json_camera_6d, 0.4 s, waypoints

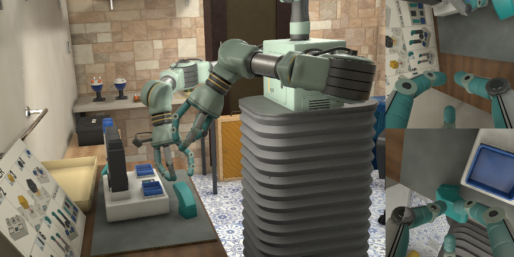R -55 136 1197, 21 98 -2, 2 2 100, 37, tips 0 -13 146, 12 7 146, -45 26 146. L -27 28 1039, -54 83 16, 68 32 67, 38, tips 0 16 147, 12 -7 147, -45 -27 147. Base. Camera 1334, -5 -97 -25
{"right": {"position": [-0.055, 0.136, 1.197], "rotation": [-0.978, 0.206, 0.019, 0.023, 0.016, 1.000], "gripper": 0.037, "thumb": [0.000, -0.013, 0.146], "index": [0.012, 0.007, 0.146], "middle": [-0.045, 0.026, 0.146]}, "left": {"position": [-0.027, 0.028, 1.039], "rotation": [-0.500, -0.467, 0.729, 0.676, 0.316, 0.666], "gripper": 0.038, "thumb": [0.000, 0.016, 0.147], "index": [0.012, -0.007, 0.147], "middle": [-0.045, -0.027, 0.147]}, "base": [0.000, 0.000, 0.000]}

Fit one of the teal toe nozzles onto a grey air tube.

{"right": {"position": [-0.052, 0.178, 1.204], "rotation": [-0.979, 0.201, 0.042, 0.046, 0.014, 0.999], "gripper": 0.037, "thumb": [0.000, -0.013, 0.146], "index": [0.012, 0.007, 0.146], "middle": [-0.046, 0.026, 0.146]}, "left": {"position": [-0.027, 0.028, 1.040], "rotation": [-0.500, -0.467, 0.729, 0.676, 0.316, 0.666], "gripper": 0.039, "thumb": [0.000, 0.015, 0.147], "index": [0.012, -0.007, 0.147], "middle": [-0.046, -0.026, 0.147]}, "base": [0.000, 0.000, 0.000]}
